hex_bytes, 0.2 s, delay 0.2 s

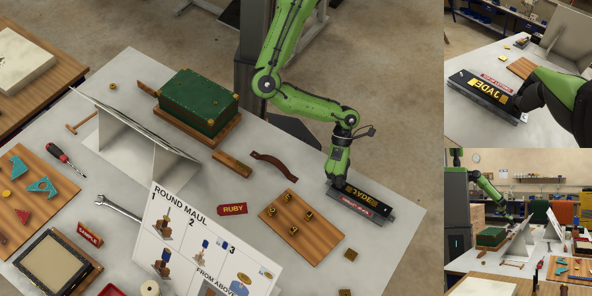R 379 1282 778, 22 97 -14, -51 -1 -86, 0, tips 23 51 118, 16 60 125, 7 46 61, -10 44 54. Base. Camera 2150, -1 81 58, 100 1 0

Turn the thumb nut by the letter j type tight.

7F77F57FB8127F97B2E6A7F07688157F78658068017F582F8017ED847800800800
